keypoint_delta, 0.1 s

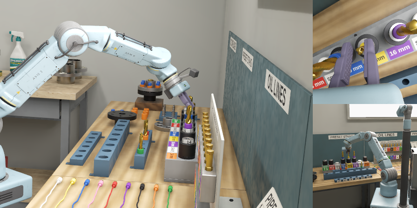R 137 363 1793, 61 77 -21, -32 0 -95, 19. Base. Camera 563, 1 20 98, 100 -6 0

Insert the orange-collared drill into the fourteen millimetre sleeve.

R495476503500499498500499498 B500500500
